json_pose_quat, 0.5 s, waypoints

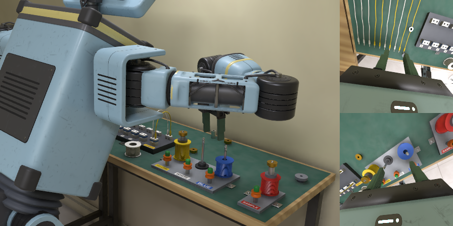R 379 -263 147, 9 -3 -100, -33 -94 -1, 69. L 360 364 161, -1 0 -100, 0 -100 0, 39. Base. Camera -642 -1011 605, 70 64 -30, 68 -73 3
{"right": {"position": [0.379, -0.263, 0.147], "rotation": [0.005, 0.984, -0.169, 0.048], "gripper": 0.069}, "left": {"position": [0.360, 0.364, 0.161], "rotation": [0.002, -1.000, 0.000, 0.003], "gripper": 0.039}, "base": [0.000, 0.000, 0.000]}

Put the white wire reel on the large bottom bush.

{"right": {"position": [0.329, -0.072, 0.123], "rotation": [0.000, 0.985, -0.169, 0.020], "gripper": 0.072}, "left": {"position": [0.360, 0.365, 0.161], "rotation": [0.002, -1.000, 0.000, 0.002]}}
